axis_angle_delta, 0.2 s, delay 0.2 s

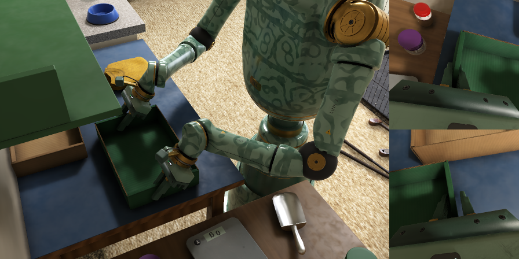R 546 -157 30, 65 -6 -75, 1 -100 8, 29. L 544 156 28, 64 1 -77, 1 -100 0, 10. Base. Camera 726 806 879, -31 -66 -68, -90 43 -1

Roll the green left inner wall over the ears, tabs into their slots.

right position: 0.2 -0.2 -0.8; rotation: -0.15 -0.98 -0.09 2.1
left position: 0.3 0.4 -0.4; rotation: 0.79 -0.60 0.09 6.3; gripper: 2.8
base: 0.0 0.0 0.0
